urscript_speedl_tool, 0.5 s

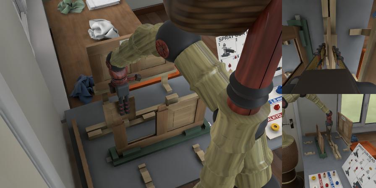R -116 916 788, 0 100 -1, -36 1 93, 25. Camera 1841, -3 72 69, 100 4 0

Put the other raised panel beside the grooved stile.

speedl(in_tool([0.000, 0.000, 0.000, 0.00, 0.00, 0.00]), a=5)
rq_move(253)
